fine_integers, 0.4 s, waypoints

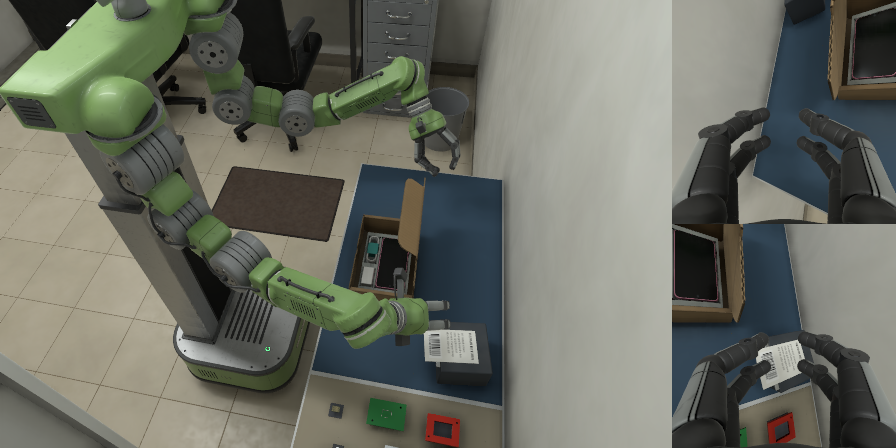R 661 -276 181, 48 51 -71, 86 -11 50, 32, tips 18 -24 147, 18 24 147, -18 24 147, -18 -24 147. L 656 156 183, 50 -50 -71, -85 -15 -50, 32, tips 19 24 147, 18 -24 147, -18 -24 147, -18 24 147. Base. Camera 607 -771 1091, -16 60 -79, 98 21 -5
66057,-27599,18095,-20091,-20831,-11841,3225,1832,-2429,14678,1842,2396,14678,-1842,2374,14656,-1842,-2422,14658,65599,15565,18327,20589,-20468,11981,3172,1852,2382,14663,1842,-2390,14682,-1842,-2370,14671,-1842,2402,14671,0,0,0

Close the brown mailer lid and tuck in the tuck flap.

66038,-24749,17659,-20037,-20760,-12006,3243,1832,-2507,14686,1842,2375,14692,-1842,2375,14719,-1842,-2398,14714,65460,12834,17811,20481,-20536,11953,3201,1851,2397,14668,1842,-2414,14689,-1842,-2394,14678,-1842,2424,14678,-9,6,2
